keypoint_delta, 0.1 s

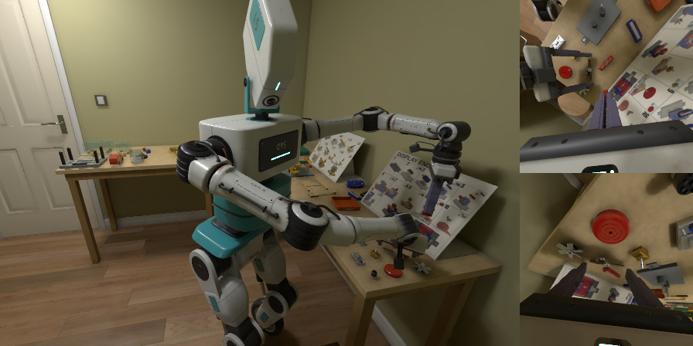R 484 533 671, 41 70 58, -82 0 58, 93. L 567 390 689, 0 100 0, 49 0 87, 3. Base. Camera 563, 1 36 93, 100 -2 0

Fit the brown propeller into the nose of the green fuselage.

R500513500486500510514500490 L500500500498500496502500504 B500500500
